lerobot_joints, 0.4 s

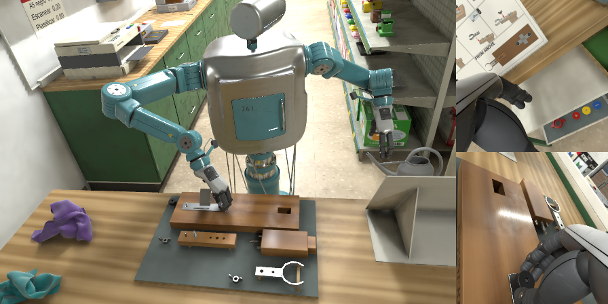R joints 115 52 -122 119 59 -40 51, 502 -172 61, -1 0 -100, 84 54 -1, 19, tips 15 30 124, 24 65 125, 6 64 125. L joints -19 50 41 144 60 -92 22, 330 388 82, -13 0 -99, -99 0 13, 96, tips 15 12 123, 21 -106 124, 4 -106 125. Torso joints 246. Base. Camera 1286 -90 812, -81 -4 -58, 5 99 -13
{"right_j1.pos": 115.2, "right_j2.pos": 51.6, "right_j3.pos": -121.8, "right_j4.pos": 118.8, "right_j5.pos": 58.6, "right_j6.pos": -39.9, "right_j7.pos": 50.8, "right_grip.pos": 19, "right_thumb_x.pos": 14.9, "right_thumb_y.pos": 30.4, "right_thumb_z.pos": 123.7, "right_index_x.pos": 23.8, "right_index_y.pos": 64.6, "right_index_z.pos": 125.3, "right_middle_x.pos": 6.3, "right_middle_y.pos": 63.5, "right_middle_z.pos": 124.8, "left_j1.pos": -18.6, "left_j2.pos": 50.4, "left_j3.pos": 41.3, "left_j4.pos": 143.8, "left_j5.pos": 60.2, "left_j6.pos": -92.5, "left_j7.pos": 22.1, "left_grip.pos": 100, "left_thumb_x.pos": 15.1, "left_thumb_y.pos": 12.0, "left_thumb_z.pos": 123.1, "left_index_x.pos": 21.2, "left_index_y.pos": -105.7, "left_index_z.pos": 124.2, "left_middle_x.pos": 4.1, "left_middle_y.pos": -106.2, "left_middle_z.pos": 125.3, "t1.pos": 245.6, "forward.pos": 0.0, "left.pos": 0.0, "turn_left.pos": 0.0}

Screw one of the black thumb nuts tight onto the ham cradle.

{"right_j1.pos": 112.9, "right_j2.pos": 50.2, "right_j3.pos": -118.7, "right_j4.pos": 121.8, "right_j5.pos": 50.7, "right_j6.pos": -49.8, "right_j7.pos": 68.1, "right_grip.pos": 4, "right_thumb_x.pos": 16.6, "right_thumb_y.pos": 48.6, "right_thumb_z.pos": 117.6, "right_index_x.pos": 21.8, "right_index_y.pos": 54.1, "right_index_z.pos": 122.3, "right_middle_x.pos": 6.3, "right_middle_y.pos": 55.2, "right_middle_z.pos": 121.6, "left_j1.pos": -18.7, "left_j2.pos": 50.3, "left_j3.pos": 41.4, "left_j4.pos": 143.8, "left_j5.pos": 60.2, "left_j6.pos": -92.4, "left_j7.pos": 21.9, "left_grip.pos": 100, "left_thumb_x.pos": 15.1, "left_thumb_y.pos": 12.0, "left_thumb_z.pos": 123.1, "left_index_x.pos": 21.2, "left_index_y.pos": -105.7, "left_index_z.pos": 124.2, "left_middle_x.pos": 4.1, "left_middle_y.pos": -106.2, "left_middle_z.pos": 125.3, "t1.pos": 245.9, "forward.pos": 0.0, "left.pos": 0.0, "turn_left.pos": 0.0}
